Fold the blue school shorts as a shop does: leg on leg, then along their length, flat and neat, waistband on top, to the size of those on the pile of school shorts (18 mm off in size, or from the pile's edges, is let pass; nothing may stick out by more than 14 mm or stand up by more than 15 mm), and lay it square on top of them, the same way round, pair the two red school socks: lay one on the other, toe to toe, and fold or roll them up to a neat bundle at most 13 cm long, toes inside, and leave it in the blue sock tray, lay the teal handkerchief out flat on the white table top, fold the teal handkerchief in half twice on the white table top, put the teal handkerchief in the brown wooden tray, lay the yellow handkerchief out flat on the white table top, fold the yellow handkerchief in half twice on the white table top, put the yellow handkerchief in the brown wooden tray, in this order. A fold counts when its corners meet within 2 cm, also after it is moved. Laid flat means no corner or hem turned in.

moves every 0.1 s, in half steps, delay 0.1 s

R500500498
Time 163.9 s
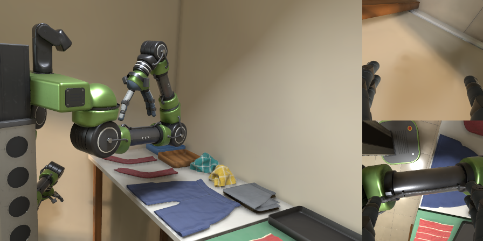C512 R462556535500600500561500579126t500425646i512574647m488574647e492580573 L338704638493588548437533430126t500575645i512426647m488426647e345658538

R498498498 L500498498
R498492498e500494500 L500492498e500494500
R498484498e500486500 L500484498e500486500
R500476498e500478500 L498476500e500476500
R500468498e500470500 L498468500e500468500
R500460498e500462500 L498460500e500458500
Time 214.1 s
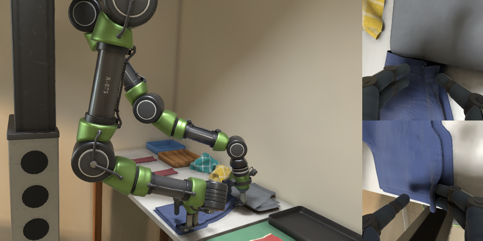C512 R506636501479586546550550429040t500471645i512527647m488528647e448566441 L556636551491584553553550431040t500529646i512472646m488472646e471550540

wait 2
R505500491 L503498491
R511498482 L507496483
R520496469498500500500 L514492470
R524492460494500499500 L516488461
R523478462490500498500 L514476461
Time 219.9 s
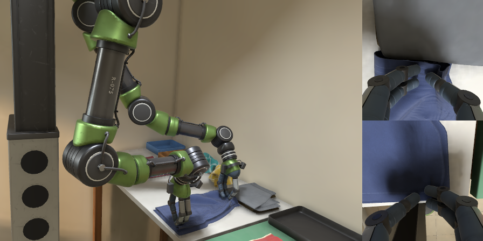C512 R504637502500600500556500417007t500487646i512511646m488512647e449565432 L553637557500600500555500417008t500513646i512488647m488488646e463555555

R508502485 L508500485
R508504485 L510502484
R508504485 L509504482
R508506485 L509504482
R508506485 L508506485
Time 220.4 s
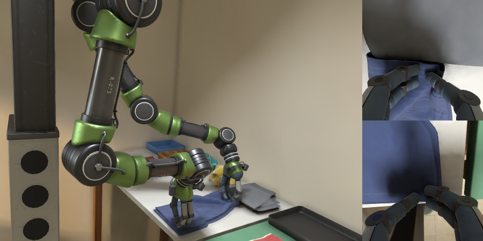C512 R505637499500600500556500417007t500487646i512511646m488512647e448565433 L555637553500600500555500417008t500513646i512488647m488488646e465554554

R506510487 L506508487
R506512489 L504510489
R503512493 L503510491
R501510496 L501508496
L500506498
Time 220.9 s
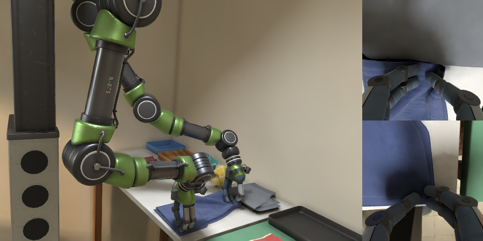C512 R507640496500600500555500417007t500487646i512511646m488512647e448565434 L557639551500600500555500417008t500513646i512488647m488488646e468552553

hold
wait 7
Rm500502500 Lt500502501
Lm500501501
Rm500502501
Rt500500499
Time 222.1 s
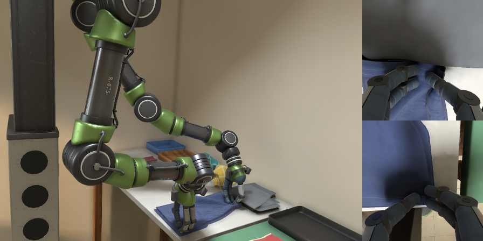C512 R507640496500600500556500417008t500487646i512511646m488512646e448565434 L557640550500600500555500417008t500513645i512488647m488488647e468552553

Li500501499
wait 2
Lm500500499
Rt500494501i500506501m500507501 L498500500t500506500i500496500m500495499
R500488500t500484500i500514500m500517500 L498490500t500516500i500486500m500485499
R500474500t500473499i500521500m500529499 L496476501t500527499i500475500m500474499
R500454500500498498500t500466498i500524500m500529499 L496456501502502498500t500536498i500465499m500467499
R502442502502496498500t500483500m500516500 L490440502503504493500t500530496i500474499m500481500
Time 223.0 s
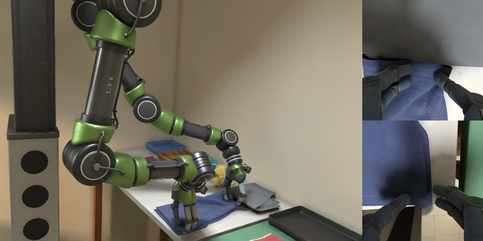C512 R508638496500600500556500417046t500467645i512527647m488532647e447565434 L557638551500600500555500417044t500532645i512471646m488471646e468552553

R511434504501492496500t500496501m500505500 L479432505507508491500t500511499i500491500m500493500
R521436507503490495500t500504501m500499500 L467432509510510488500t500495501i500502501m500501501
R532438509503488493500 L460434514510510488500t500490502i500505501
R538440512503490495500 L456438517508510489500
R541442514501490496500 L454440519507508491500t500496501
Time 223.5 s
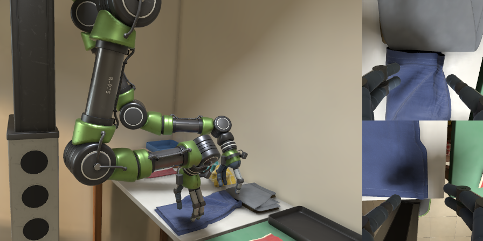C512 R512625497504600502561500421067t500457645i512540647m488542646e448565434 L552624552508600506550501414070t500545645i512458646m488458647e456559551

R541444514501492496500 L452440519507508493500
R541444514501492496500 L452440519507508493500
R540444512501494496500 L450440518507508493500
R540444512501494496500 L450442518507506493500
R540444512501494496500 L452440517505506493500
